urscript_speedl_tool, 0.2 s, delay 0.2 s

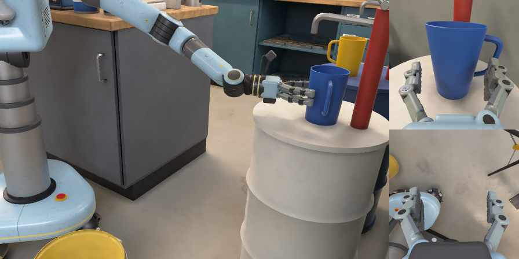R -948 429 668, 0 100 0, -98 0 -18, 104. L 351 323 988, 97 0 -25, -25 0 -97, 104. Camera 1106, 1 42 91, 100 -3 0

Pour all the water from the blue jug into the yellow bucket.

speedl(in_tool([0.000, 0.000, 0.000, 0.00, 0.00, 0.00]), a=5) # right
rq_move(0) # right
speedl(in_tool([-0.003, -0.003, -0.119, 0.00, 0.00, 0.00]), a=5) # left
rq_move(0) # left
